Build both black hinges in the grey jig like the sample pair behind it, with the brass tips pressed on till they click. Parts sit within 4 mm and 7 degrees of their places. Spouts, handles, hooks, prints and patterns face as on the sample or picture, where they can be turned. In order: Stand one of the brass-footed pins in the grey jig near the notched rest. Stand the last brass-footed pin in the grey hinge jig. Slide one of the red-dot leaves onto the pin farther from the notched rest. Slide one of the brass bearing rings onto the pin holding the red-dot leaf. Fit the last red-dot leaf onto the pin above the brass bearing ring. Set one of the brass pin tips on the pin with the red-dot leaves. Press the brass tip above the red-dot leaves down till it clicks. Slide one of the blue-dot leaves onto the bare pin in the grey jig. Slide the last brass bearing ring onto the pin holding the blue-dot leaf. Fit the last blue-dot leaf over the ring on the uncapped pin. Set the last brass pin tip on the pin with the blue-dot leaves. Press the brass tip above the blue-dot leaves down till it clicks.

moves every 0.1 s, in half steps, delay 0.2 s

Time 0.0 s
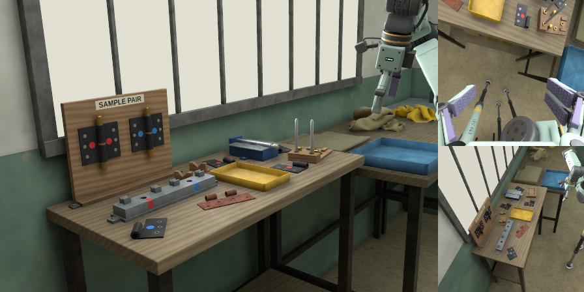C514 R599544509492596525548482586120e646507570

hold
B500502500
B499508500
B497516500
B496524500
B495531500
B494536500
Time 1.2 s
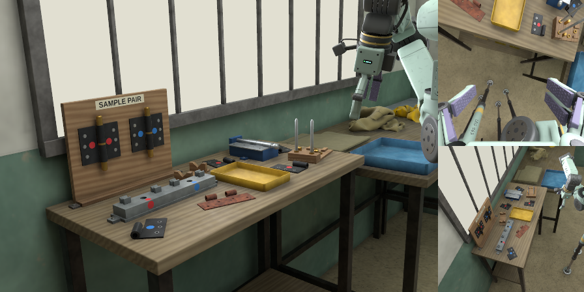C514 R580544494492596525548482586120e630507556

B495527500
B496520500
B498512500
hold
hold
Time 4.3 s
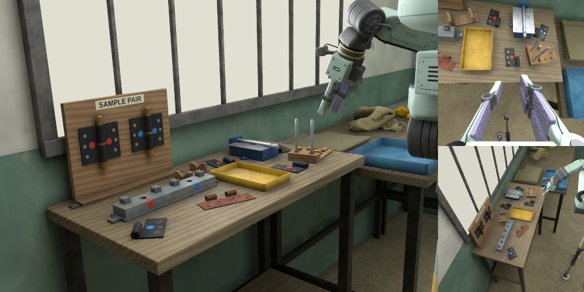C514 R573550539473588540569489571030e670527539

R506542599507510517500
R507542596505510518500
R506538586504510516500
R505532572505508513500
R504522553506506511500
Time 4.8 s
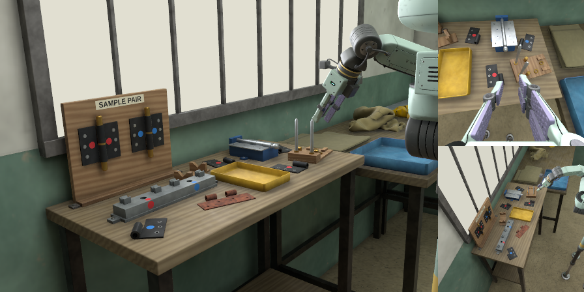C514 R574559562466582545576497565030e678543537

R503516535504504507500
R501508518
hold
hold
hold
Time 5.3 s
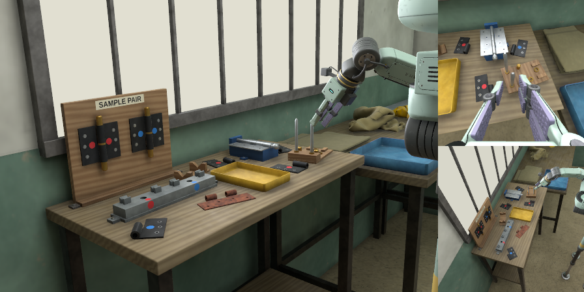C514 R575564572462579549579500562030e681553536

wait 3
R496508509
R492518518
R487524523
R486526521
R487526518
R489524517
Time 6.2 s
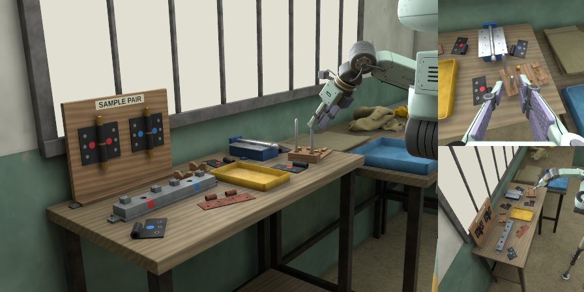C514 R574567575462579549579500562030e680554537

R490522515498500501500
R492516511
R496510505
R498504501
hold
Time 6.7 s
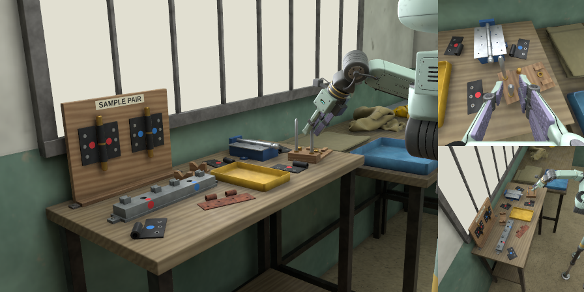C514 R571573579462579548579501562030e678557539

R500500500500500500470
hold
hold
hold
hold
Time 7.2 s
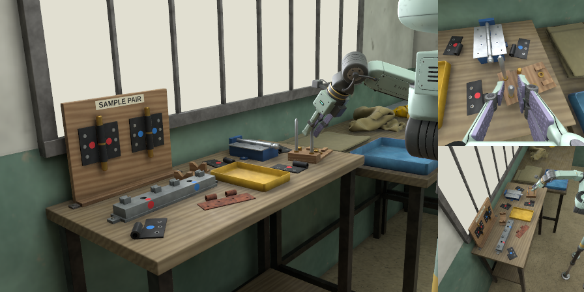C514 R571573579462579548579501562022e678557539

hold
hold
hold
hold
R500500500500500500500
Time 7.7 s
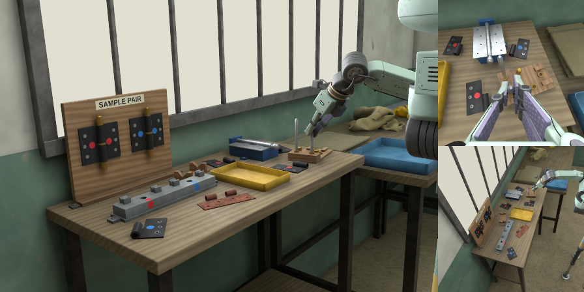C514 R571573580462579548579500562008e678557539

hold
hold
R500482500
R499464498
R498442496
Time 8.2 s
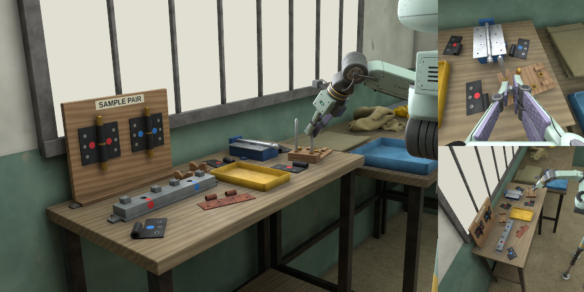C514 R571573580462579548579500562008e678557539

R490428494500498500500
R466432480500494500500
R441444464499490498500
R419460448499486498500
R412476443499484498500
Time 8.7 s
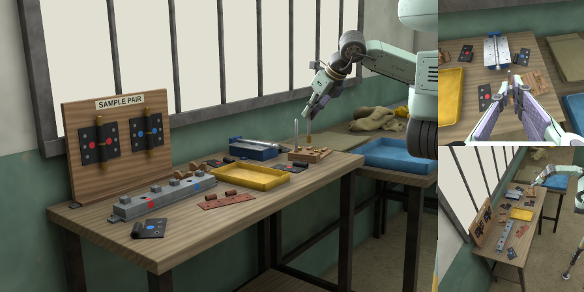C514 R566558576461579547577500564008e674548542

R408488441500482500500
R408494441500484500500e422474536
R408498441500484500500
R406498440500484500500
R408500441500484500500
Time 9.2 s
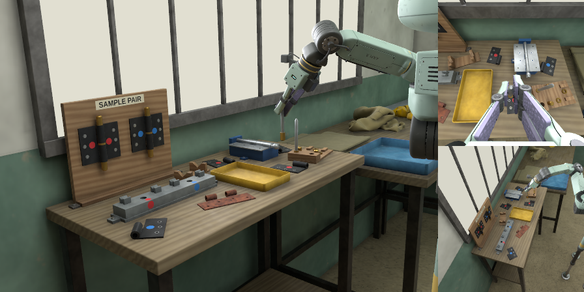C514 R543553562456580541567499574008e655536552

R411500442500484500500
R408502441500482500500
R406502440501482502500
R407504439499484503500
R410504440501484502500e407492501
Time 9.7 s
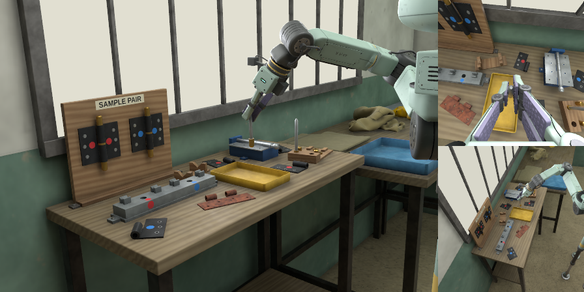C514 R518553546452581534556499583008e632529557

R409506443501484502500
R408512441501484502500
R411520442501482502500
R415526444502482504500
R429534454500486504500
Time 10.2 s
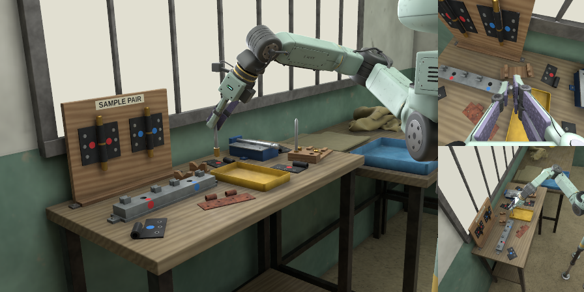C514 R494556530447580527543499590008e607526557

R441538464502488504500
R459532475501492502500
R475520484501494502500
R490508494
hold
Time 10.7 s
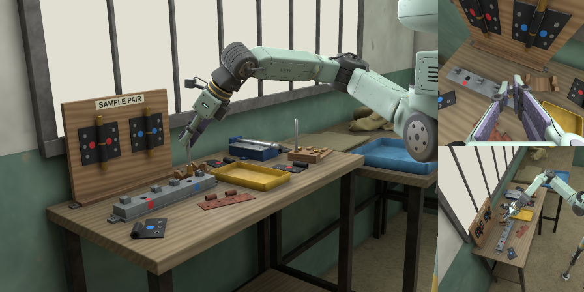C514 R478564520443579522533498594008e590529554

R500500500
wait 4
R502508499497500499500
R504516500
R504520500
R504520498499500498500
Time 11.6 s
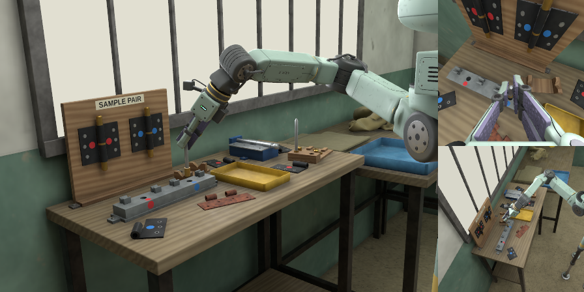C514 R478565520442579521532499595008e589530554

R502522499
R500526500
R500526500
R500522500
R500512500
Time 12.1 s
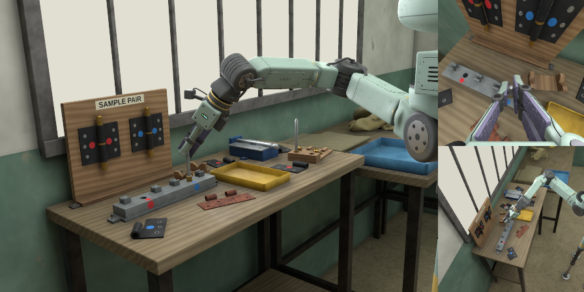C514 R478571520443580520532499595008e589533555

hold
hold
R500506500500500500522
hold
hold
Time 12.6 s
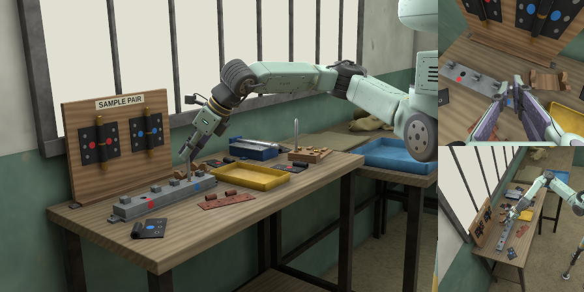C514 R478573520443579520532499595008e589534555

hold
hold
hold
hold
hold
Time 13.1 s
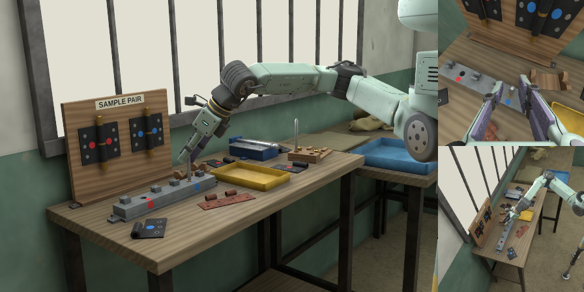C514 R478574520443579520532499595030e589534555

hold
hold
R510486497
R522472495
R540456498500502500500
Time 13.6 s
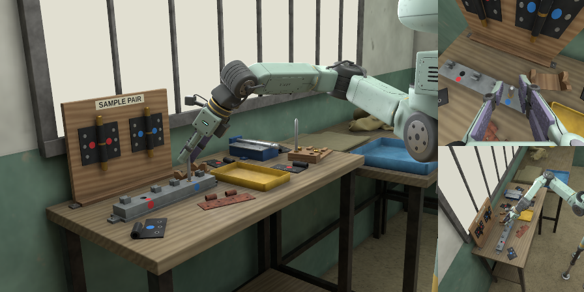C514 R478574520443579520532499595030e590534555

R556452510499504498500
R573464533499510498500
R584480557499516498500
R589490570498518496500e593508515
R588490573498518496500
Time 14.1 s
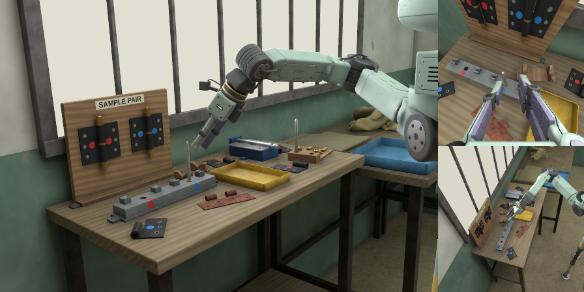C514 R492564523444580523537499593030e605529558

R588490573499520498500
R587492571499520498500
R590492572499520498500
R587490571499518498500
R586490569502518499500
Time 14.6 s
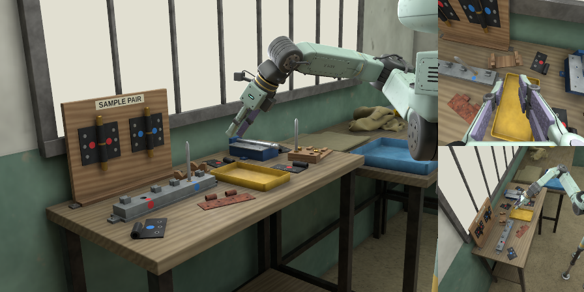C514 R513562540449580530551500586030e625532559

R588490573502520499500
R587490571500518500500
R586492569500518500500e578524476
R586492569501518502500
R587490571503520501500
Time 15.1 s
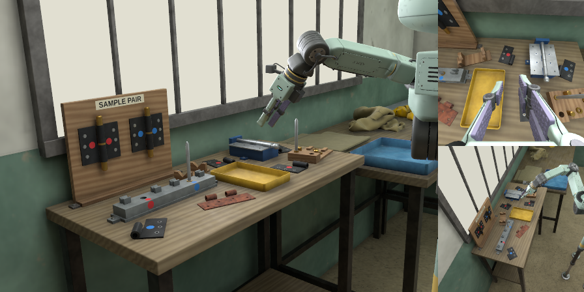C514 R536559559454580538564500577030e649535554

R586490569503520501500
R581494565503518501500
R566514553501514502500
R545534537501510502500
R521540518
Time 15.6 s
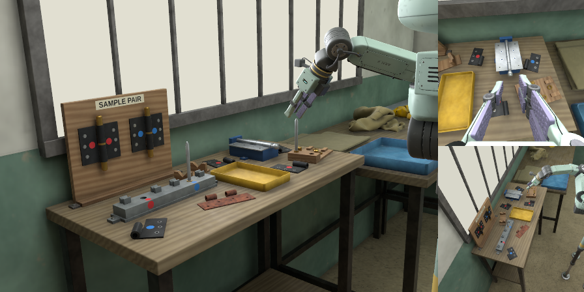C514 R559557576460579547576500565030e667541546

R506532506
R500518500
hold
hold
hold
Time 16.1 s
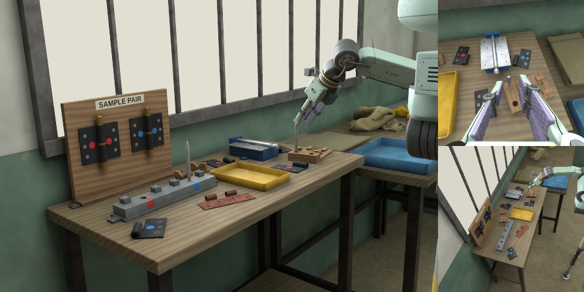C514 R565565581462579549579500562030e673548542

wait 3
R489514506
R482526512499500498500
R479532516
R482532517
R485528515
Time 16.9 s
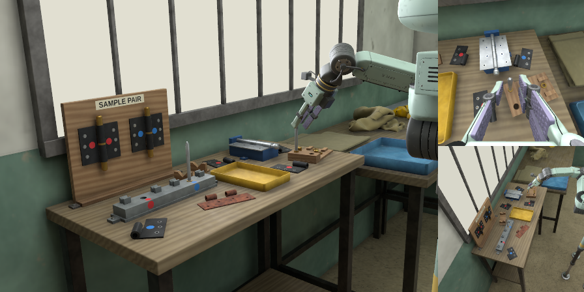C514 R562568583462579548579500562030e671548544

R489524513
R493514508
hold
hold
R502500499500500500470
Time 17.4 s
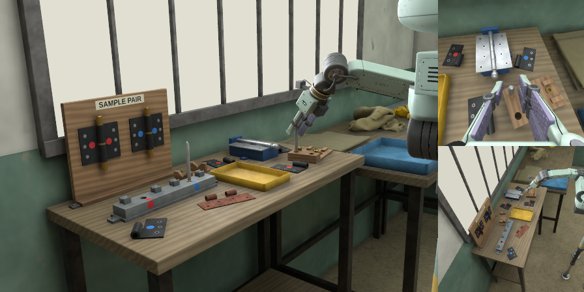C514 R559574586462579548579500562030e668551546

hold
hold
hold
hold
hold
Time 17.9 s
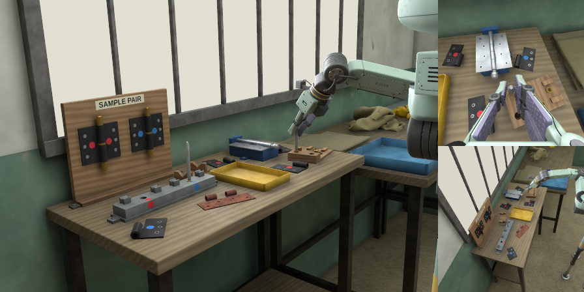C514 R559574586462579548579500562011e669551546

hold
hold
hold
hold
hold
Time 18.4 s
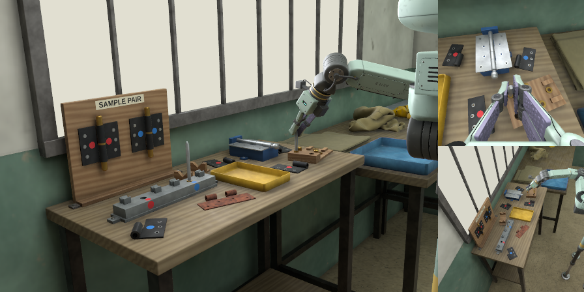C514 R559574586462579548579500562008e669551546

hold
R500482500
R498462496
R490442482500498500500
R480436463499494498500
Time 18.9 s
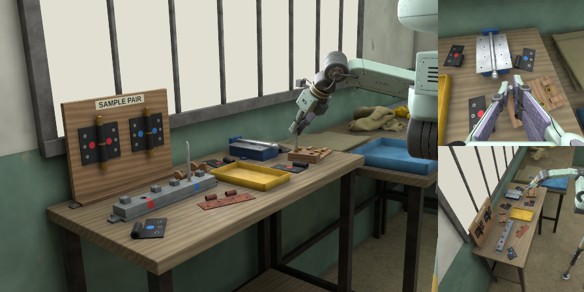C514 R559572586462579548579500562008e668551546

R466446439499488498500
R452460417499484498500
R440472407498482496500
R431478408498480496500e435466527
R425486413496480497500e427472529
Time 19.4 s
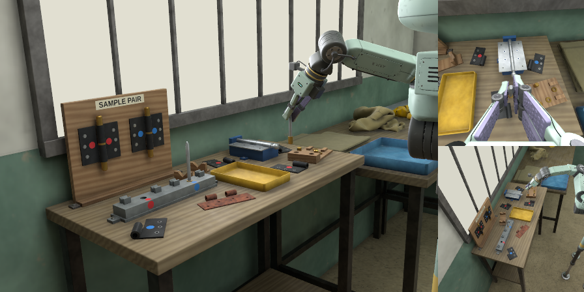C514 R551558572459580544573499569008e663541548

R420490416497482499500e421472527
R414494422497482499500
R414498426500480500500
R410500426500480500500
R408502427500482500500
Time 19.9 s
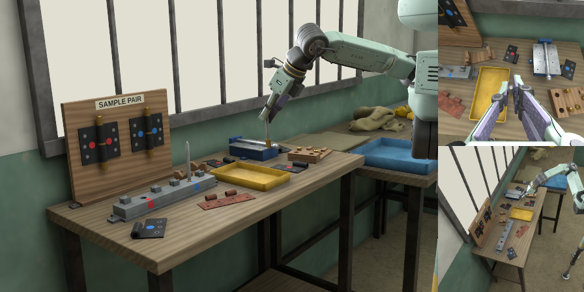C514 R531555550455582535560499580008e643532555

R408502432498482501500
R408502432498480501500
R410502431499482503500
R410502431501482502500
R409502434501482502500e404498487
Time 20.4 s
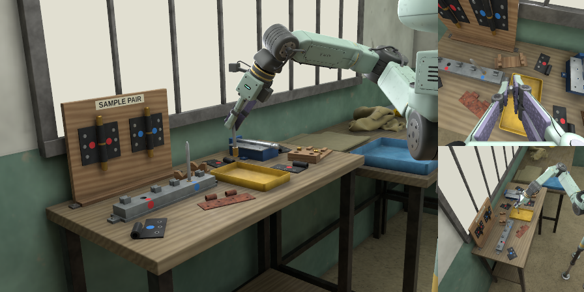C514 R506556531450582527546499589008e617525557

R408502432499482503500
R408502432500482504500
R411500433502482504500
R411502433502480504500
R405502431502480504500
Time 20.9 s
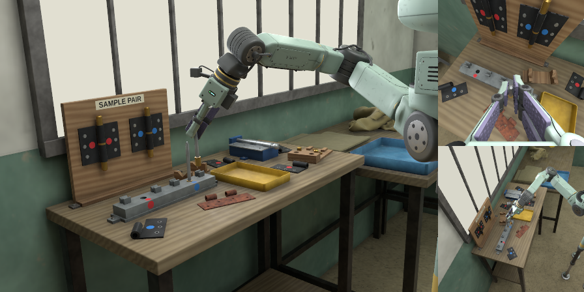C514 R482557513445581519531499595008e591524553

R405502431501482506500
R412504434501484506500
R427518446500486504500
R444532460502488504500
R468536479
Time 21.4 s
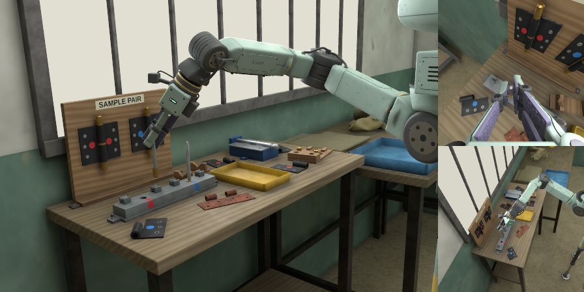C514 R458558495440580510515499599008e569524542

R488532495
R500520504
hold
hold
hold
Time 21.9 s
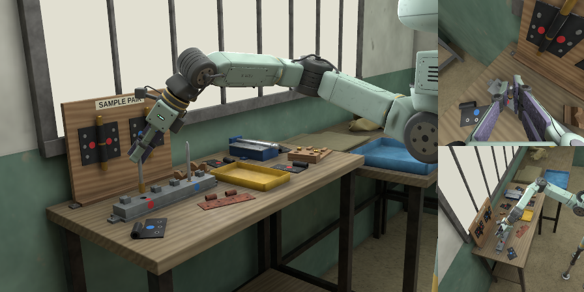C514 R453565491439579509511498599008e562528539

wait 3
R500508500
R499516498497498499500
R499518498
R500518500
R500520500
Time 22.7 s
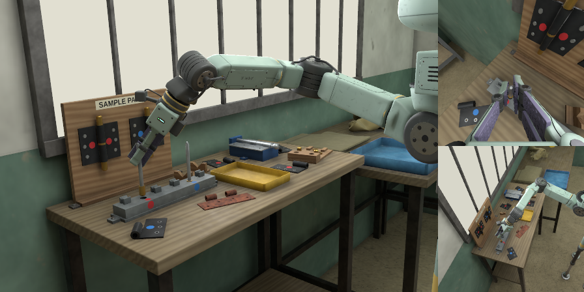C514 R453567491439579507511499599008e562529539

R500524500
R498526501
R500520500
R500512500
hold
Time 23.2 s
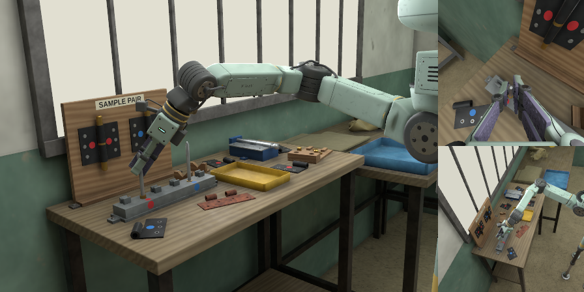C514 R453573491440579507511499599008e562532540

hold
R498500501500500500522
hold
hold
hold
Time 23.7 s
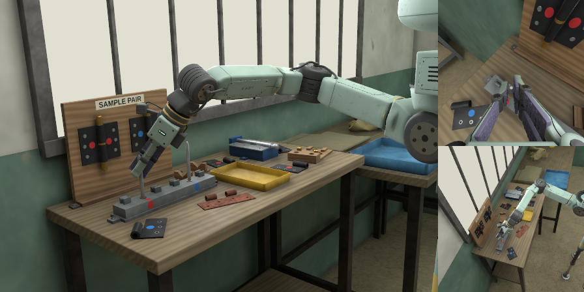C514 R452574491439579507511499599011e562533540

hold
hold
hold
hold
hold
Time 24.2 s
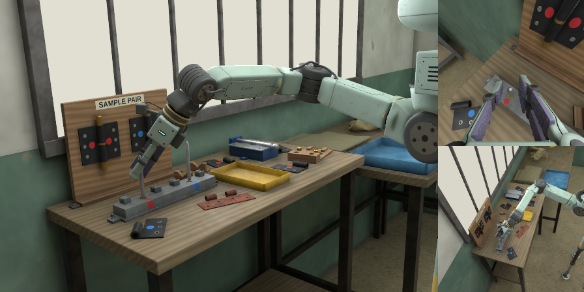C514 R452574491439579507511499599030e562533540

R511486499
R524472498
R545460503499502498500
R562460514497504495504
R578474530493506488500
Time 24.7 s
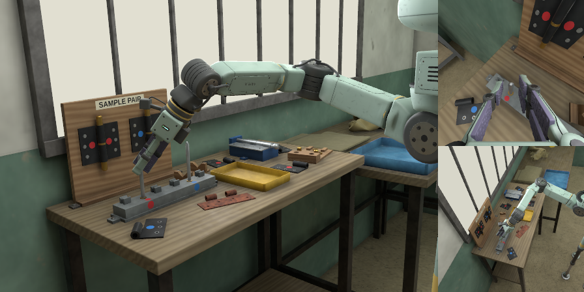C514 R456570491439579507511499599030e564531541

R589498547492508481500e562504539
R597510556490508478500e568510540
R600514557488508477500
R600512557490510478500
R598512558490510478500
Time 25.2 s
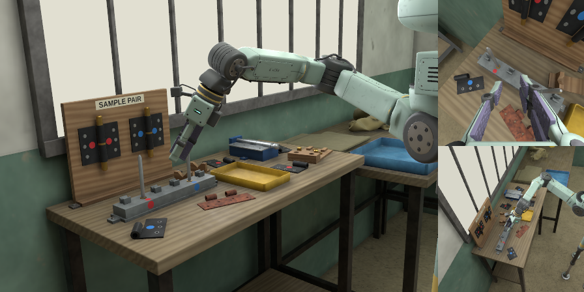C514 R478567501450586505517504599034e578529549

R597512561489510476500
R593512561490510478500
R595512564492510477500
R594510567492510477500
R589510570491512475500e566514512
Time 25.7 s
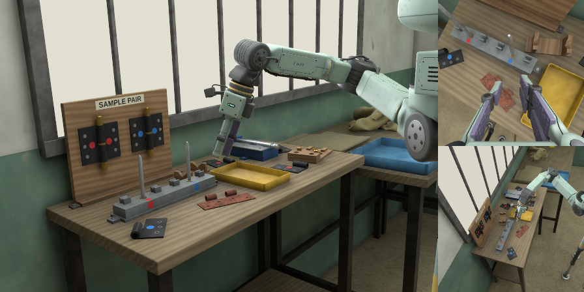C514 R503570516467594501526509596034e599531557

R588512573493512474500
R584512575494510476500
R584512579494512476500
R580512579495512478500
R575510580495510478500e553476489
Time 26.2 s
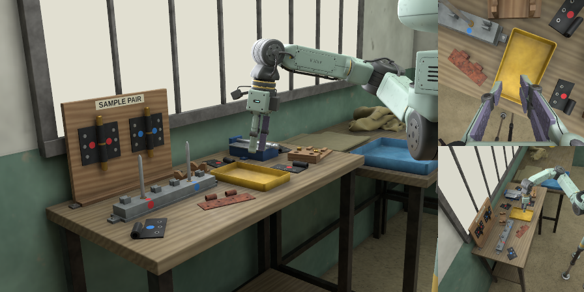C514 R526572535486599496538509592034e617534560

R576510584496510477500e547466486
R576508584496512477500e535480490
R576512584496512477500e533478489
R570516578497510479500e526468486
R557528562499508482500e518482490
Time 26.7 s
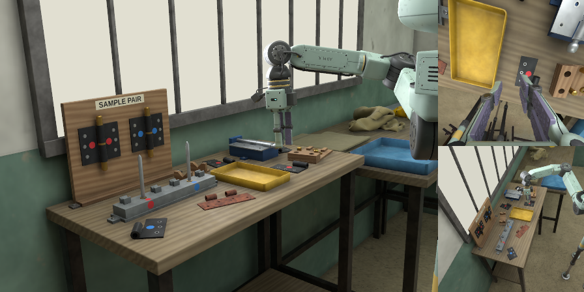C514 R546575556505600492548505588034e631531558

R539542542499504487500
R518544520
R506534506
R500520500
hold
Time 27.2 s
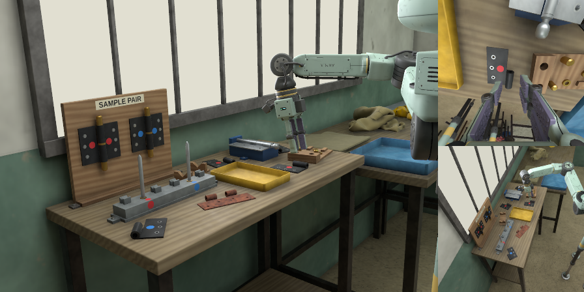C514 R557584568516598490552500585034e636530556

R497500499500502500500
hold
R500500500
hold
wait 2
R498506501500506500500
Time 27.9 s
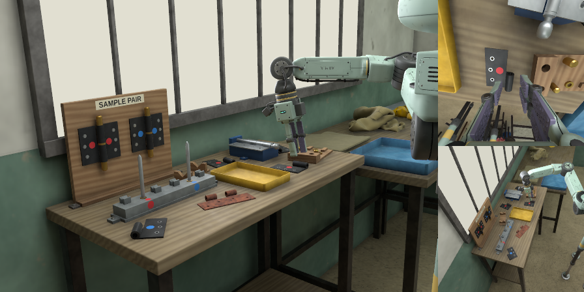C514 R557585568516598490553500585034e635530557

R497514499500510500500
R497526499500514500500
R496532497500514500500
R501532497500510500500
R503528496
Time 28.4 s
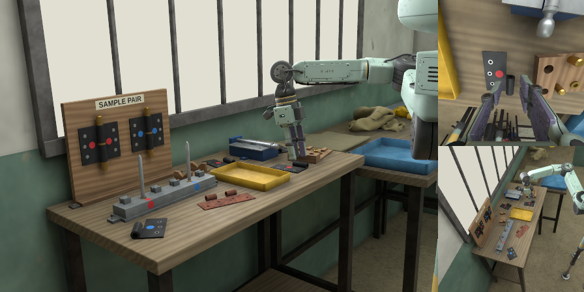C514 R556589567516598489559500581034e635531557

R504516498
hold
hold
R500500500500500500466
hold
hold
